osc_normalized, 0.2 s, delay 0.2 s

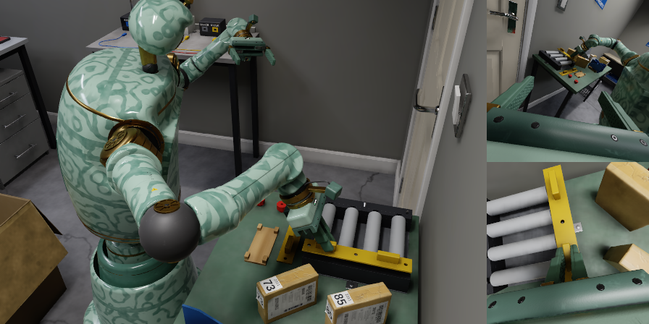R 526 -347 87, 47 -18 -86, -34 -94 0, 11. L 409 331 237, 25 -95 -17, -95 -28 17, 110. Base. Camera 358 -1017 760, 0 83 -56, 100 -3 -4

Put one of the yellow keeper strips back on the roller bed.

[0.004, -0.002, -0.053, 0.008, -0.007, -0.001, 1.00, 0.000, 0.000, 0.000, 0.000, 0.000, 0.000, -1.00, 0.000, 0.000, 0.000]
